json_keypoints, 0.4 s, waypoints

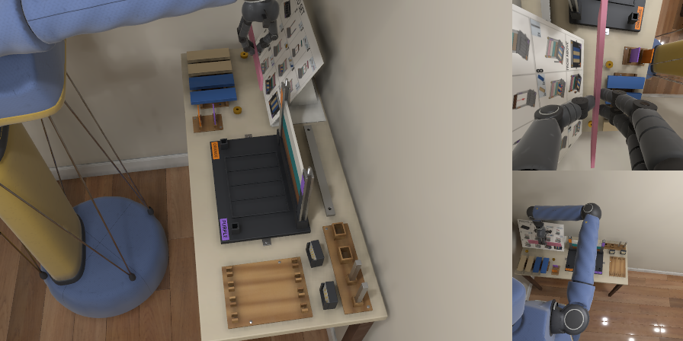R 720 80 1090, -12 2 -99, -99 8 12, 1, tips 0 -14 176, 15 10 177, -15 10 177. Base. Camera 455 -1075 2066, 13 57 -81, 97 -22 0
{"arm": {"points": [734.1, 77.5, 1209.0, 730.2, 78.7, 1088.6, 709.0, 80.4, 1091.2], "thumb": [0.0, -13.6, 176.0], "index": [15.2, 10.4, 177.5], "middle": [-15.2, 10.2, 177.4]}, "base": [0.0, 0.0, 0.000]}

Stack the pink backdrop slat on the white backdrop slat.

{"arm": {"points": [741.1, -47.3, 1284.3, 739.2, -46.5, 1163.9, 719.3, -44.9, 1165.9], "thumb": [0.0, 14.6, 160.3], "index": [15.2, -11.6, 166.0], "middle": [-15.2, -11.7, 165.9]}}
